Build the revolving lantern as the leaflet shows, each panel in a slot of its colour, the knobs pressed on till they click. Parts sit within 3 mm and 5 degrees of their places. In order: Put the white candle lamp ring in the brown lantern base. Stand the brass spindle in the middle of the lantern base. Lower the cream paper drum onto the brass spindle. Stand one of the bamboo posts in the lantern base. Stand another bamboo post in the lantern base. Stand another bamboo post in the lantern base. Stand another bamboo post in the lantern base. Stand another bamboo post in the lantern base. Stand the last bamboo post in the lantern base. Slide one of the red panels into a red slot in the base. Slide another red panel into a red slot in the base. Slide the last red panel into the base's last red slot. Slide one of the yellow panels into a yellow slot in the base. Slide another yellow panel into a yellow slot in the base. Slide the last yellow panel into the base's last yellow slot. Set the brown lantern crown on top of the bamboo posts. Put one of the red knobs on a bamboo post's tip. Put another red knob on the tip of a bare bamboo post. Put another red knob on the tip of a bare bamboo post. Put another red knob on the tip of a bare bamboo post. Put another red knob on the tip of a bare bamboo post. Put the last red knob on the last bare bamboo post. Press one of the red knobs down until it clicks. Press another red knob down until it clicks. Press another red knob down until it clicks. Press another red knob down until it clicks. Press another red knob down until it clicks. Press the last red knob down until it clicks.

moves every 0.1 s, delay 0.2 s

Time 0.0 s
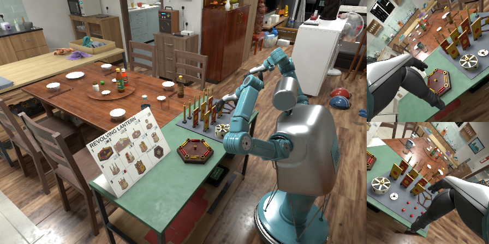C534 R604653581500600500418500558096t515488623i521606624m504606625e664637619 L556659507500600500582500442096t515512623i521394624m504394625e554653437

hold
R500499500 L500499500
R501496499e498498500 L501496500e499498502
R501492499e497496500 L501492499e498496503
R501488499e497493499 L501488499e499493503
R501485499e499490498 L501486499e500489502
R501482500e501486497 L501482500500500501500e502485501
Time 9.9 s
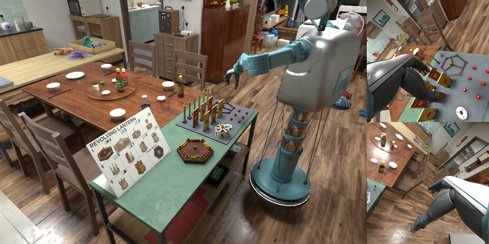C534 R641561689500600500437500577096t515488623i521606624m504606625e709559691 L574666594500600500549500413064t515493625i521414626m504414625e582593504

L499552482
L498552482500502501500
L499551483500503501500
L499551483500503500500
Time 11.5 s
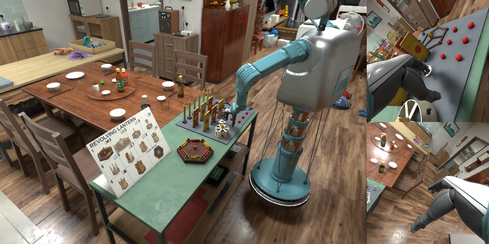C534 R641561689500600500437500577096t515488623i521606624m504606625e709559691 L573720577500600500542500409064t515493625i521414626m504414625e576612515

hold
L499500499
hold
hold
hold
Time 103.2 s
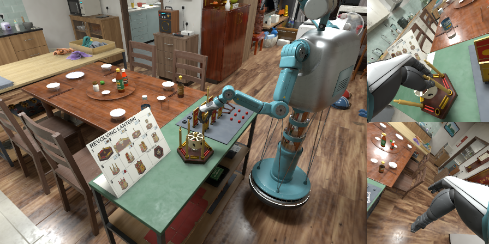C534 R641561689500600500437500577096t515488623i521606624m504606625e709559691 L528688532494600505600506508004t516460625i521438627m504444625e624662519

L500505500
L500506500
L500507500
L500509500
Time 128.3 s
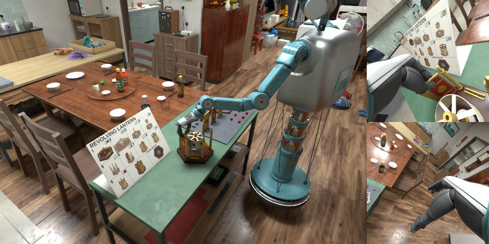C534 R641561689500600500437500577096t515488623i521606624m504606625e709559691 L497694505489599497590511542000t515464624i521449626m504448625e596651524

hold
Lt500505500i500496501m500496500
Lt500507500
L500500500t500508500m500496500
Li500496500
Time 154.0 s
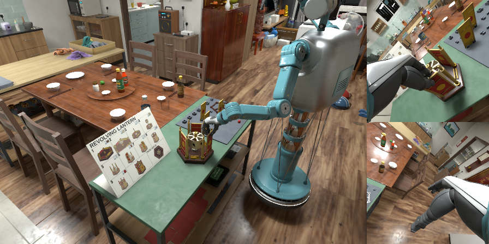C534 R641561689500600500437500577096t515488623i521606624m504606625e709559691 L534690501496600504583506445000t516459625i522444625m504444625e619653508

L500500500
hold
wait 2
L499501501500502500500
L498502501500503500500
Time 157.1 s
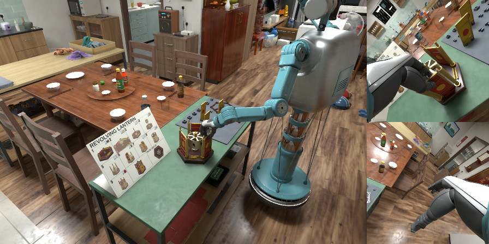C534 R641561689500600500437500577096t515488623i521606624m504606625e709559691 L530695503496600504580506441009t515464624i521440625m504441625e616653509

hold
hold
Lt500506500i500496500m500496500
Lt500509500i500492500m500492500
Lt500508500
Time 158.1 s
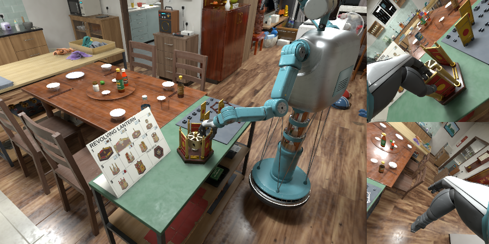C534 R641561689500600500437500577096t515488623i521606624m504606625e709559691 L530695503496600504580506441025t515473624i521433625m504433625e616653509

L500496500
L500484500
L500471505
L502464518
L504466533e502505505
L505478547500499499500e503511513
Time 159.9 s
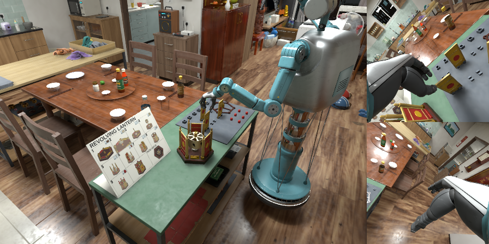C534 R641561689500600500437500577096t515488623i521606624m504606625e709559691 L535689569496600502583505445026t515473624i521433625m504433625e620666533

hold
hold
hold
hold
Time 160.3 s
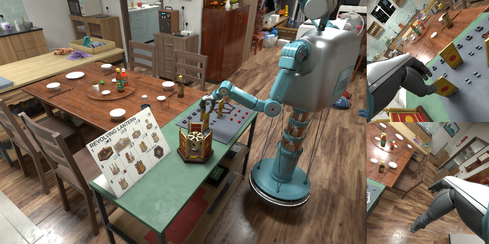C534 R641561689500600500437500577096t515488623i521606624m504606625e709559691 L535693571496600503583505445026t515473624i521433625m504433625e621667534

L499507500t500497500i500503500m500503500
L500514501t500495500i500504500m500504500
L500516501i500504500m500504500
L500513500t500496500i500505500m500504500
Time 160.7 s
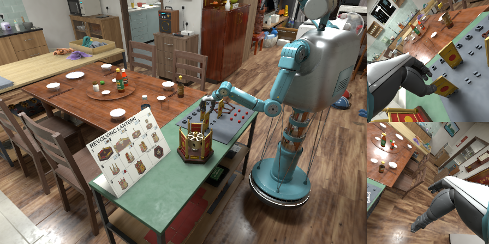C534 R641561689500600500437500577096t515488623i521606624m504606625e709559691 L535696571496600503583505445021t515471624i521435625m504435625e621667534

L500507500t500497500i500505500m500504500
L500502500t500497500i500505500m500504500
Lt500496500i500505500m500504500
Li500505500m500504500
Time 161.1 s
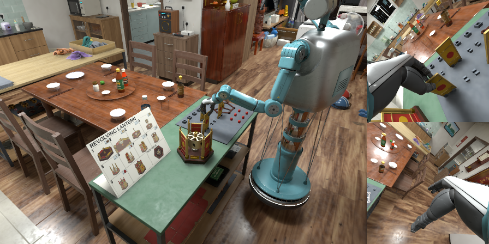C534 R641561689500600500437500577096t515488623i521606624m504606625e709559691 L534699571496600503583505445011t515467624i521441625m504440625e622667534

Lt500496500i500505500m500504500
Lt500496500i500505500m500504500
Lt500498500m500504500
Lt500501500i500500499m500505500
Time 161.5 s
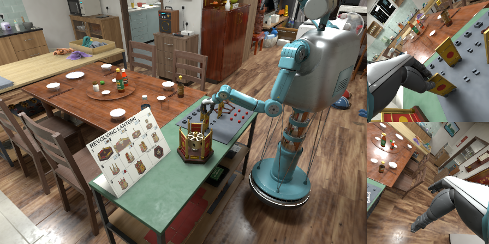C534 R641561689500600500437500577096t515488623i521606624m504606625e709559691 L534699571496600503583505445003t515463624i522446626m504445625e622667534

Lt500495498i499504498m500500499
Lt501488496i499507497m500501498
Lt502482494i499511497m500502498
Li499511496m501504498
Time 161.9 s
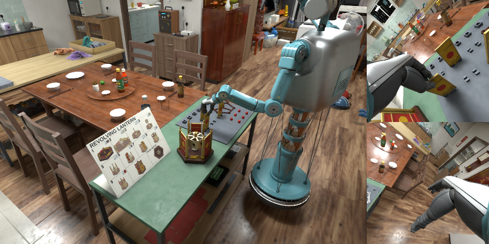C534 R641561689500600500437500577096t515488623i521606624m504606625e709559691 L534699571496600503583505445001t515463624i521447625m504446625e622667534

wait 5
Li499508497
hold
Lt502485495
hold
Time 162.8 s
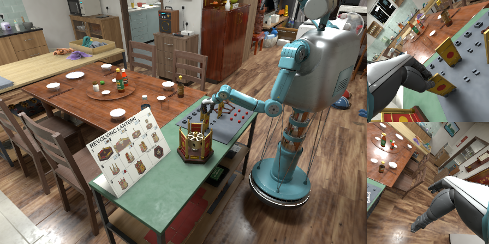C534 R641561689500600500437500577096t515488623i521606624m504606625e709559691 L534699571496600503583505445000t515461624i521447626m505446625e622667534

Lm500505498
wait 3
L499490500
L496480500
L481476497
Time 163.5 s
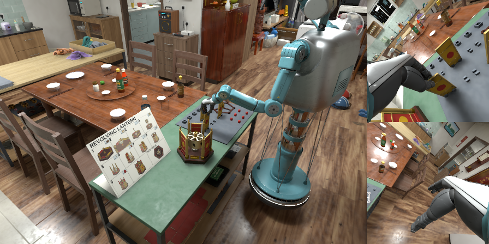C534 R641561689500600500437500577096t515488623i521606624m504606625e709559691 L534698571496600503583505445000t515461624i521447626m505446625e622667534

L465480494
L453486491
L450492489
L451495483
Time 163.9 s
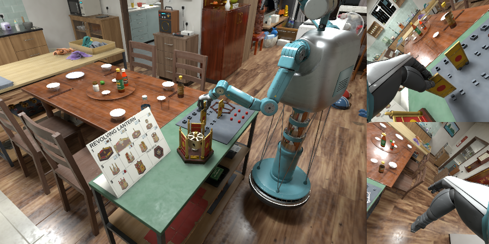C534 R641561689500600500437500577096t515488623i521606624m504606625e709559691 L524690569496600503583505445000t515461624i521447626m505446625e608662534

L454495476
L460495467e469476497
L467495459500500501500e475477493
L476495453e482478488
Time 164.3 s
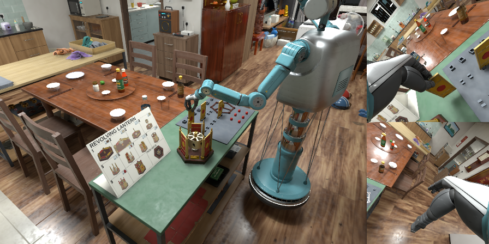C534 R641561689500600500437500577096t515488623i521606624m504606625e709559691 L504688560496600503583504445000t515461624i521447626m505446625e593652533

L484496450
L491499449
L495503452
L498508466
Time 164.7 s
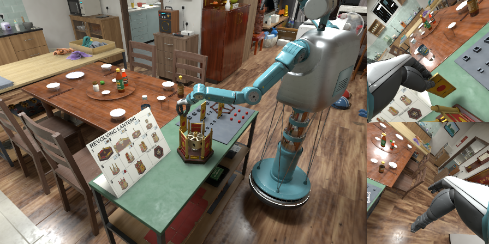C534 R641561689500600500437500577096t515488623i521606624m504606625e709559691 L495686540496600503583505444000t515461624i521447626m505446625e586643527

L500511480
L500508491
hold
hold
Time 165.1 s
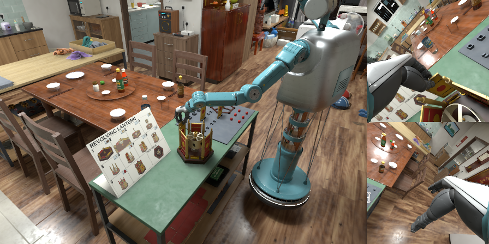C534 R641561689500600500437500577096t515488623i521606624m504606625e709559691 L495689527496600503583505444000t515461624i521447626m505446625e585639524

hold
hold
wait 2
L503502498502500500500
L505504495504500501500
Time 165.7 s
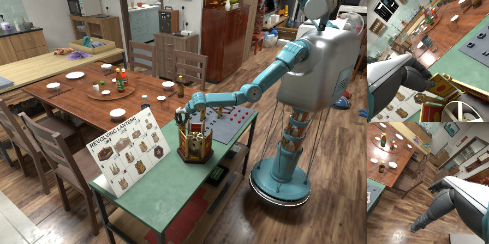C534 R641561689500600500437500577096t515488623i521606624m504606625e709559691 L495690527496600503583505445000t515461624i521447626m505446625e585639524

L507503494
L507501495
L505500496
L503500498
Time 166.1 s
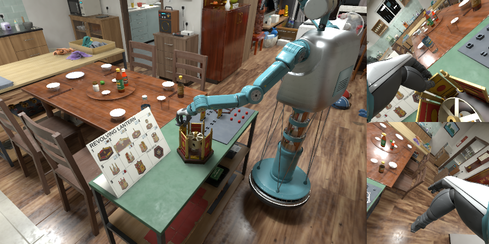C534 R641561689500600500437500577096t515488623i521606624m504606625e709559691 L498691525495600506583508445000t515461624i521447626m505446625e587641523

L501501499
L500502500
L500504500
L500506500
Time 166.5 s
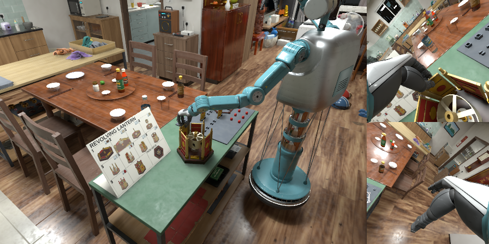C534 R641561689500600500437500577096t515488623i521606624m504606625e709559691 L498691524495600506583508445000t515461624i521447626m505446625e588642522

L500508500
L500508500
L500506500
hold
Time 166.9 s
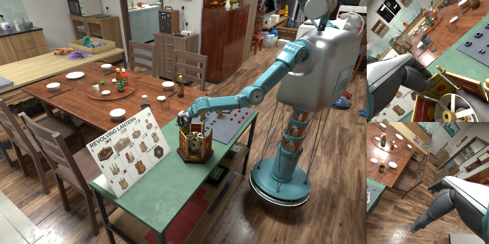C534 R641561689500600500437500577096t515488623i521606624m504606625e709559691 L498694524495600506583508445000t515461624i521447626m505446625e588642523

L501501500500500499500
hold
hold
Lt500504500i500496501m500496500
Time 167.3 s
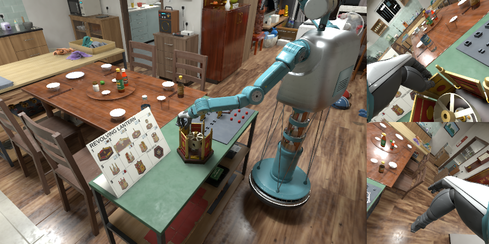C534 R641561689500600500437500577096t515488623i521606624m504606625e709559691 L498694524495600506583508445000t515461624i521447626m505446625e587642523

Lt501505500
Lt501504499i499496500
Lt500504500i500496501m500497500
Lt499501500i500496500m500499500
Li501496500
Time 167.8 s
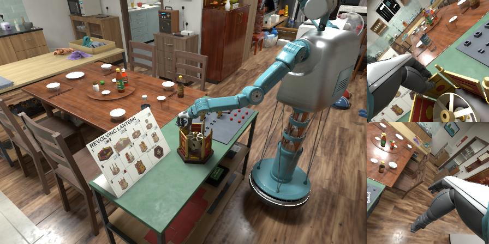C534 R641561689500600500437500577096t515488623i521606624m504606625e709559691 L499695524495600506583507445009t516466624i520442627m505442625e587642523

Li501497500
Li501500499
hold
Li500502499
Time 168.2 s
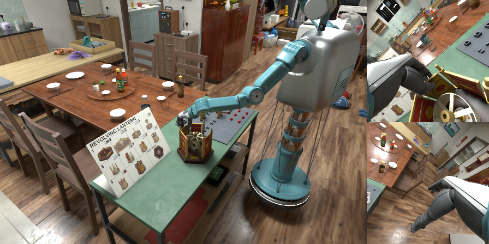C534 R641561689500600500437500577096t515488623i521606624m504606625e709559691 L499695524495600506583507445011t515466624i521438627m505441625e587642523

hold
hold
Lt500506501i500494500m500493501
Lt500508501i500493500m500491501
Li500494500
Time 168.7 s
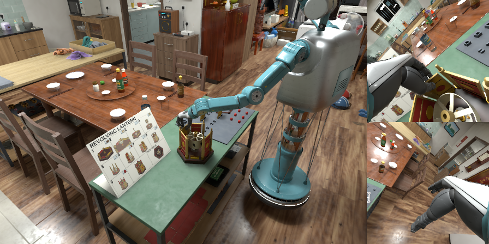C534 R641561689500600500437500577096t515488623i521606624m504606625e709559691 L499695524495600506583508445013t515467624i521439626m505440625e587642523

Lt500503500m500497500
hold
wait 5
L500493500
L500479500
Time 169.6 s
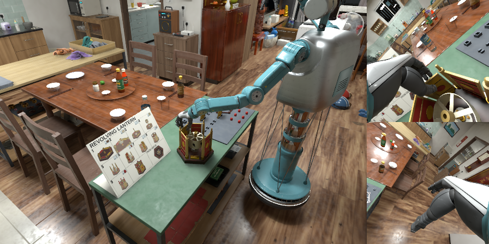C534 R641561689500600500437500577096t515488623i521606624m504606625e709559691 L499695524495600506583508445025t515473625i521433626m505433626e587642523

L503469508
L510465522
L517472537500500500500
L521485547
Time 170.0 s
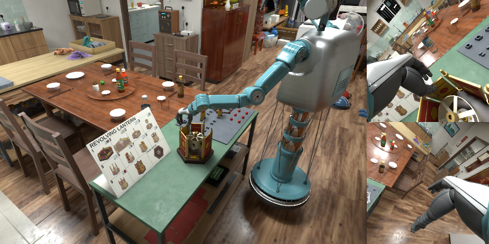C534 R641561689500600500437500577096t515488623i521606624m504606625e709559691 L499685527495600506583508445025t515473625i521433626m505433626e590644521

L523497552
L523503554500500499500
L523506554
L523508553500500500500e515519522
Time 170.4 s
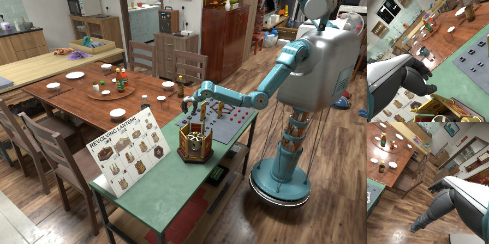C534 R641561689500600500437500577096t515488623i521606624m504606625e709559691 L508679547495600505583507445025t515473625i521433626m505433626e598653526

L523508553e514517524
L523508553499501500500e513515524
L523509552
L523510552
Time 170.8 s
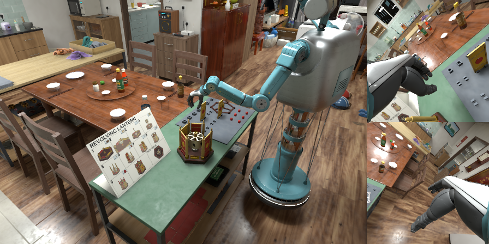C534 R641561689500600500437500577096t515488623i521606624m504606625e709559691 L517683570495600505583507445025t515473625i521433626m505433626e604660536

L523511552
L522513551500500500500
L518515542
L512516529500500500500
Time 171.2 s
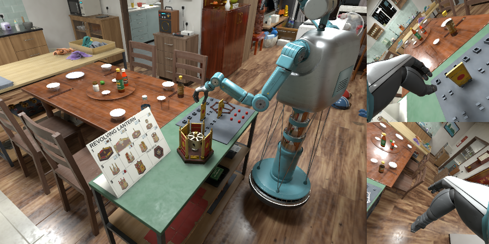C534 R641561689500600500437500577096t515488623i521606624m504606625e709559691 L526687592495600504583506445025t515473625i521433626m505433626e609665547

L507513515
L502506506
hold
hold
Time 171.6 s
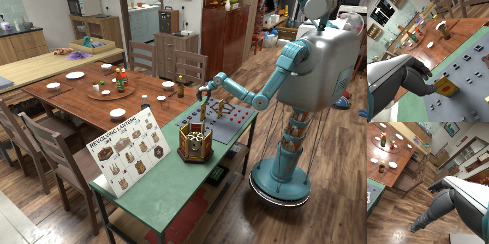C534 R641561689500600500437500577096t515488623i521606624m504606625e709559691 L531693603495600503583506445025t515473625i521433626m505433626e611666552

L500500499
hold
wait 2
L500508500t500493500i500506500m500506500
L500515500
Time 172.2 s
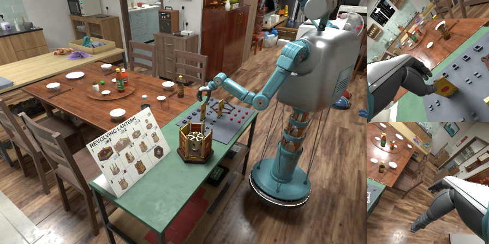C534 R641561689500600500437500577096t515488623i521606624m504606625e709559691 L531693603495600503583506445025t515473625i521433626m505433626e611666552

L500516500t500494500i500506500m500506500
L500513500t500494500i500506500m500506500
L500508500t500495500i500506500m500506500
Lt500495500i500507500m500506500
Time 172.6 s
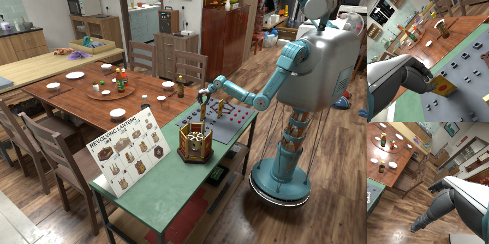C534 R641561689500600500437500577096t515488623i521606624m504606625e709559691 L531699603495600503583506445010t515466625i521440626m505440626e613667551

Lt500494499i500507499m500506499
Lt500498499i500504499m500501499
Lt501492497i499504498m500502498
Lt501486495i499507497m500503498
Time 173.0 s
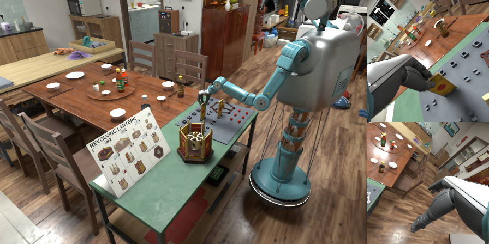C534 R641561689500600500437500577096t515488623i521606624m504606625e709559691 L531699603495600503583506445002t515463625i522446626m505445626e613667551

Lt502483494i499510496m500505498
hold
hold
Lt503485495
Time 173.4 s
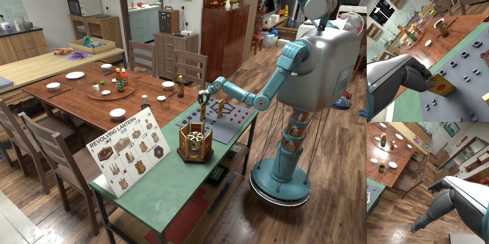C534 R641561689500600500437500577096t515488623i521606624m504606625e709559691 L531699603495600503583506445000t515461624i522446626m504445625e613667551

Li499509496
hold
hold
hold
Lm500506497
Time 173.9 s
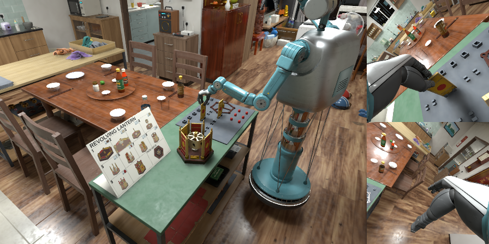C534 R641561689500600500437500577096t515488623i521606624m504606625e709559691 L531699603495600503583506445000t516460624i522446625m504445625e613667551

hold
hold
hold
L500489500
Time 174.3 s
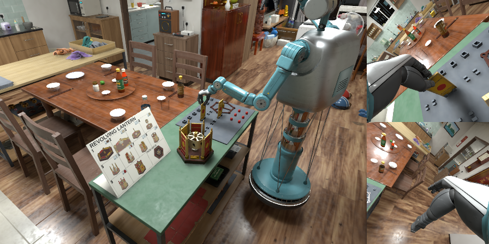C534 R641561689500600500437500577096t515488623i521606624m504606625e709559691 L531699603495600503583506445000t516460624i522446625m504445625e613667551

L500475500
L500461500
L500452499
L499447496500498500500
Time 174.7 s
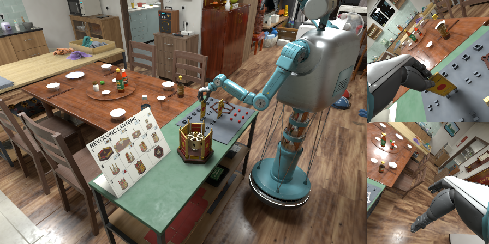C534 R641561689500600500437500577096t515488623i521606624m504606625e709559691 L531690603495600503583506445000t516460624i522446625m504445625e610666551

L499445493499497499500e479489510
L498446489499495499500
L497448484500492500500
L495459475500487500500
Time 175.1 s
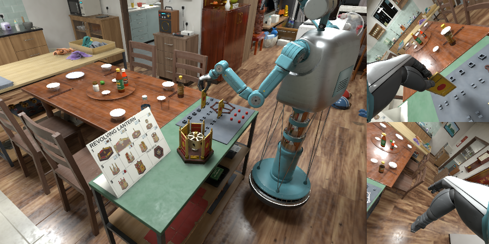C534 R641561689500600500437500577096t515488623i521606624m504606625e709559691 L530667600495600503585506448000t516460624i522446625m504445625e602662554

L494471468500484499500
L494483464500482499500
L493491462500481500500
L493495462499481500500
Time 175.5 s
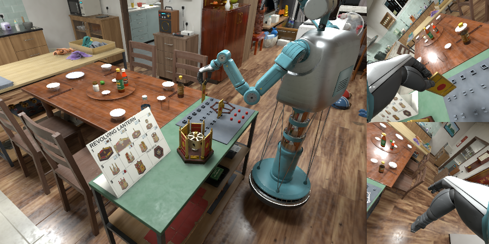C534 R641561689500600500437500577096t515488623i521606624m504606625e709559691 L528653587495600502595506468000t516460624i522446625m504445625e596658553

L493495463499481500500
L493495463500481500500
L493496462500482500500
L494496462499482500500
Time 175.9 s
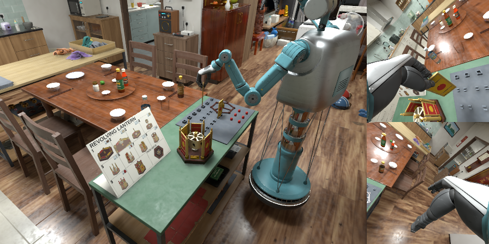C534 R641561689500600500437500577096t515488623i521606624m504606625e709559691 L526651571494600501600506496000t516460624i522446625m504445625e596658550

L494496463499481500500
L493495463500481500500
L493495463500481500500
L493495463499481500500
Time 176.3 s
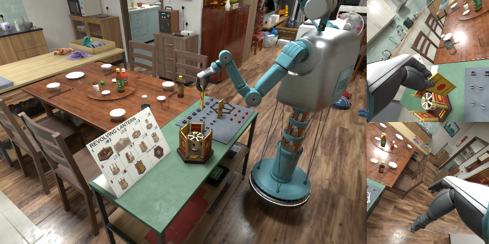C534 R641561689500600500437500577096t515488623i521606624m504606625e709559691 L523650555495600499597505523000t516460624i522446625m504445625e595657546

L493495462499481500500
L494495462500482500500
L494495463500482500500
L493496463499481500500
